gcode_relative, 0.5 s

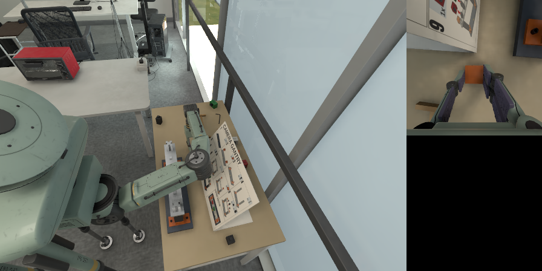R 583 384 25, 4 -25 -97, -99 -14 0, 36. Base. Camera 506 -305 939, 12 64 -76, 99 -14 4

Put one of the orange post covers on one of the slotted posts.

G91 G1 X-6.3 Y-4.2 Z55.2 A1.6 B-0.1 C-9.6 S27.5
